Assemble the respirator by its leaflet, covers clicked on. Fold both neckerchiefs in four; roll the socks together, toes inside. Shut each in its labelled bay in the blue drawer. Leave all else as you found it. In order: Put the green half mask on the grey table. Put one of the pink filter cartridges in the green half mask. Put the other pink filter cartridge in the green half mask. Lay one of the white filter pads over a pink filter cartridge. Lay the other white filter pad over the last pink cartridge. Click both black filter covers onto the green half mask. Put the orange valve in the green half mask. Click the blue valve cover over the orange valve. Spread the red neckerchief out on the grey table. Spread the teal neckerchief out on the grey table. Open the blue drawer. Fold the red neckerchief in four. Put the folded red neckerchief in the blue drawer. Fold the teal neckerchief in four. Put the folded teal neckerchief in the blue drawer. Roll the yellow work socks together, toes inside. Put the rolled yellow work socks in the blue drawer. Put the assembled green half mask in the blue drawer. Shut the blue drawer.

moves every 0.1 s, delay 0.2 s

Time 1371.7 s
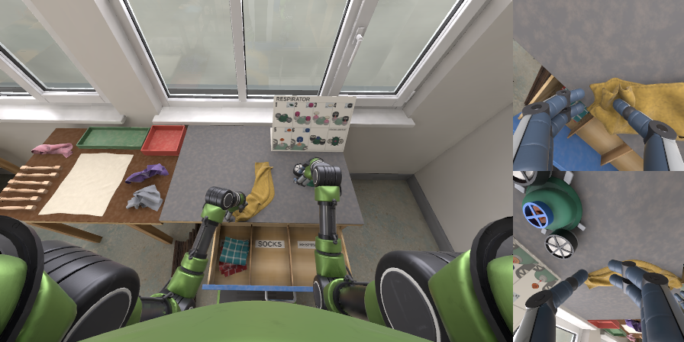C557 R547677359473593525462514408029t500476645i512522647m488523647e553657247 L473704323490599491576514563041t500530645i512472647m488472647e439656235 E500557

L494500487500490500500t500499500
L494499488500490500500
L494499488500490500500
L495500488499491500500
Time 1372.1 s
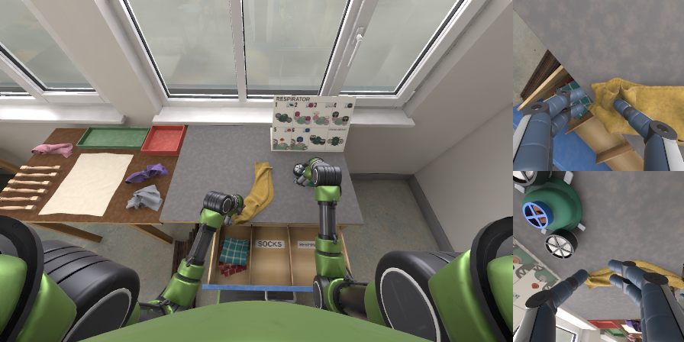C557 R547677359473593525462514408029t500476645i512522647m488523647e553657247 L471704319491599490568514572041t500530645i512472647m488472647e437655230 E500557

L495500489500492500500t500499500
L496500490500493500500
L496500491500494500500
L497500493500495501500
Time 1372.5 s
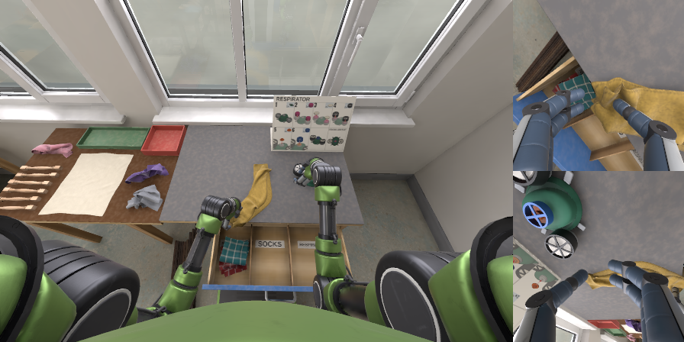C557 R547677359473593525462514408029t500476645i512522647m488523647e553657247 L469704316492599489561514578040t500529645i512472647m488472647e436654226 E500557

hold
hold
hold
hold
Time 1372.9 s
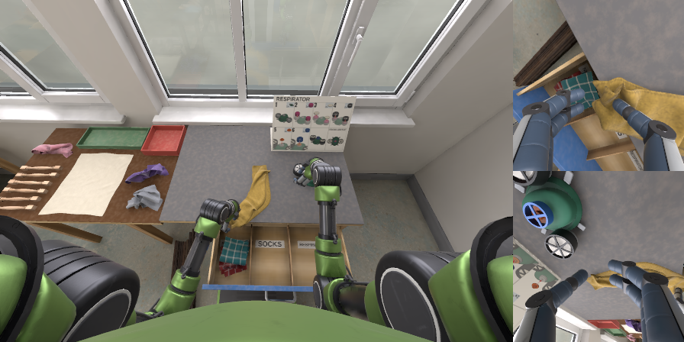C557 R547677359473593525462514408029t500476645i512522647m488523647e553657247 L469704314492599488556514581040t500529645i512472647m488472647e435654225 E500557

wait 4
L498502497502500498500t500504501i500496500m500496500
L497503496505499496500t500505501
L496504494509499493500t500505500
L497506494512499491500t500505500
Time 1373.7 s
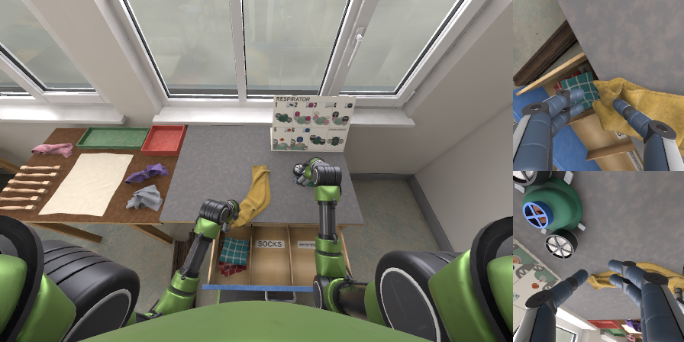C557 R547677359473593525462514408029t500476645i512522647m488523647e553657247 L468704313493599491556511582044t500530646i512470647m488470647e434653223 E500557

L497507495515499490500
L498507496516498489500
L499507497517498489500t500503500
L500507497517498489500
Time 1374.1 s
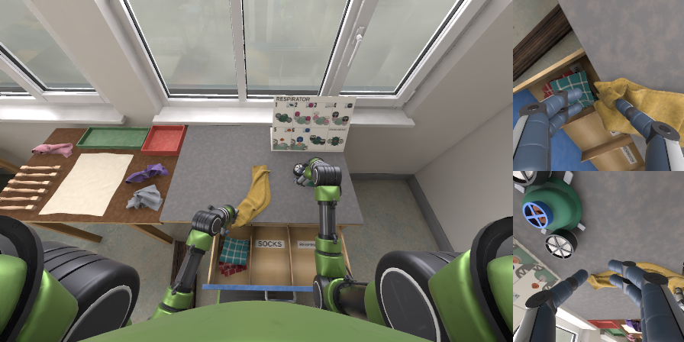C557 R547677359473593525462514408029t500476645i512522647m488523647e553657248 L468706313505600506556492583048t500534645i512468647m488468647e433649211 E500557

L500507498518499489500
L499507498518499489500
L499507499517499489500t500500501
L499506499516498490500t500499501
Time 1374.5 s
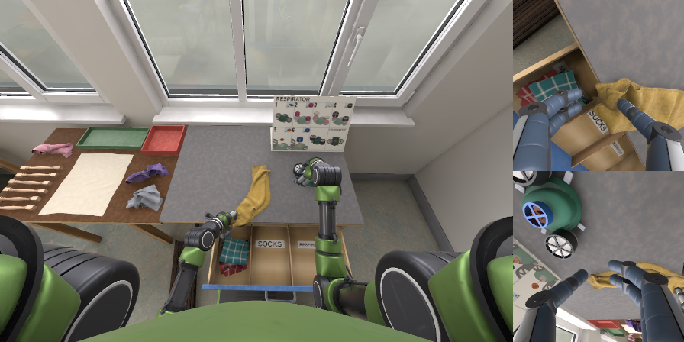C557 R547677359473593525462514408029t500476645i512522647m488523647e553657248 L468708312518595526552469579050t500536645i512468647m488468647e434644201 E500557

L499506499514499491500
L498505500511499493500t500498500
L498503501508499496500
L499501501t500497499
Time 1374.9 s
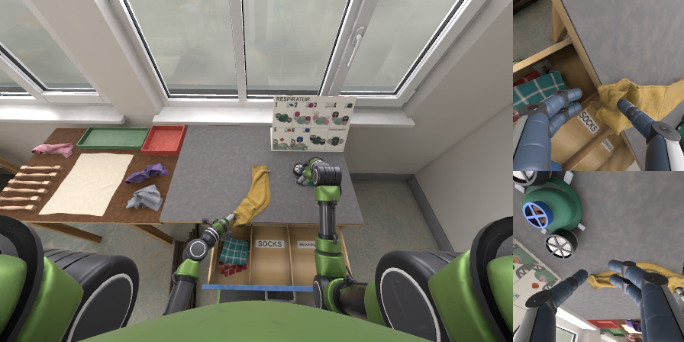C557 R547677359473593525462514408029t500476645i512522647m488523647e553657248 L468710313527587541547451573050t500536646i512468647m488468647e439641196 E500557

hold
hold
Lt500498500
Lt500498500
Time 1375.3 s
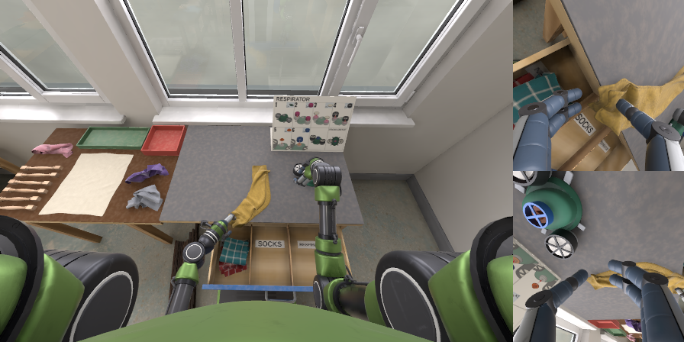C557 R547677359473593525462514408029t500476645i512522647m488523647e553657248 L468710313528585545546447572048t500534645i512468647m488468647e440641195 E500557

Li500501500m500502500
L501500501t500492499i500506499m500507499
L501500502500501499500t500497500i500502500m500503500
L502500502t500490498i500507499m500507499
L502501502t500500501i500498500m500498500
L503501504t500501500m500497500
L504501505501500500500t500503501i500497501
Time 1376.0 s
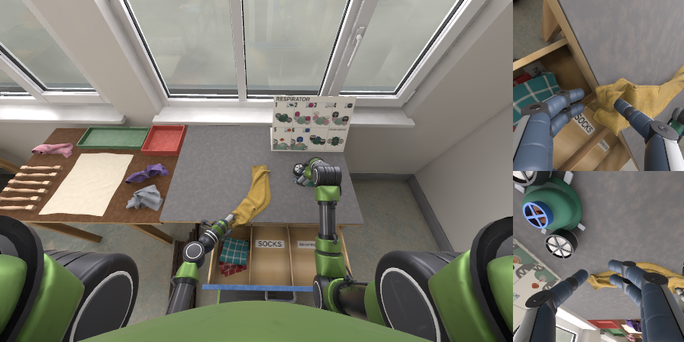C557 R547677359473593525462514408029t500476645i512522647m488523647e553657248 L469710314529584545546446571038t500529645i512473646m488474646e440641196 E500557

L504501506
L505501507501500499500
L504501507501500499500
L504501506501500499500
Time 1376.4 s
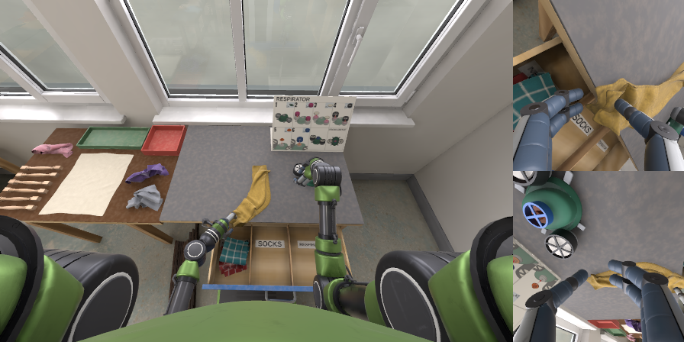C557 R547677359473593525462514408029t500476645i512522647m488523647e553657248 L470710315530584546546446570045t500532646i512470647m488470646e438642198 E500557

L503501504
L503501503501500500500t500499500
hold
L501500501
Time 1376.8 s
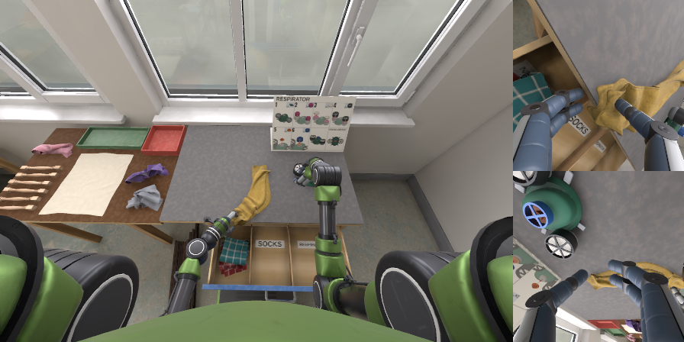C557 R547677359473593525462514408029t500476645i512522647m488523647e553657248 L471710317531583547545444570045t500532646i512470647m488470646e437643199 E500557

hold
Lt500499500
hold
Lt500498500
hold
Lt500495500i500505500m500504500
L499500498500499500500t500488500i500512500m500512500
L498500497501499499500t500488500i500505500
